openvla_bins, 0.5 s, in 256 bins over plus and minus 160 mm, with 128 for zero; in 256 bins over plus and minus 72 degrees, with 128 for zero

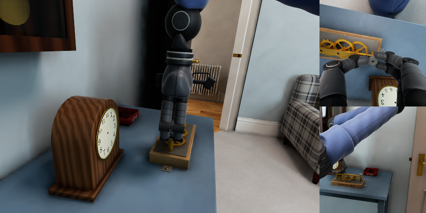R 32 72 484, -7 95 31, -14 30 -94, 12, tips 0 -20 159, 15 12 160, -15 18 162. Base. Camera 299, 7 -95 -32

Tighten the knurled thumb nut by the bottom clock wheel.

128 128 128 128 128 128 45 128 116 131 128 142 131 128 144 132 128 128 128
